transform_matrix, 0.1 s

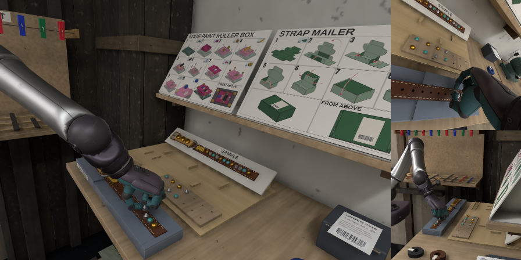R 469 -206 39, 0 0 -100, 90 -43 0, 3, tips 18 33 107, 20 57 109, 7 45 64, -10 43 57, -22 42 51. Base. Camera 207 -605 402, 69 66 -30, 71 -70 8
matrix: 0.435 0.901 0.001 0.469 0.901 -0.435 -0.003 -0.206 -0.002 0.002 -1.000 0.039; gripper: 0.003; thumb: 0.018 0.033 0.107; index: 0.020 0.057 0.109; middle: 0.007 0.045 0.064; ring: -0.010 0.043 0.057; little: -0.022 0.042 0.051
base: 0.000 0.000 0.000

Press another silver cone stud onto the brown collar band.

matrix: 0.434 0.901 -0.003 0.465 0.901 -0.434 -0.001 -0.203 -0.002 -0.003 -1.000 0.035; gripper: 0.000; thumb: 0.019 0.042 0.102; index: 0.021 0.047 0.102; middle: 0.007 0.045 0.063
